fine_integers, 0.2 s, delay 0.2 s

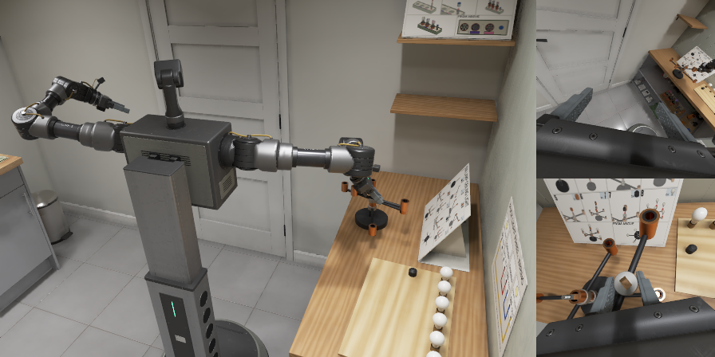R 420 -679 208, 18 -62 -77, -96 -29 1, 37. L 390 507 519, 59 -59 -56, -64 -76 13, 110. Base. Camera -1117 -815 1186, 80 33 -50, 35 -94 -5
42032,-67891,20787,21031,-15549,7594,3729,38960,50727,51879,23264,-7577,11628,11000,0,0,0

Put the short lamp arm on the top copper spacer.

48919,-64030,22975,24691,-11143,8953,2834,38926,50755,51871,23258,-7579,11632,11000,-1,-2,1
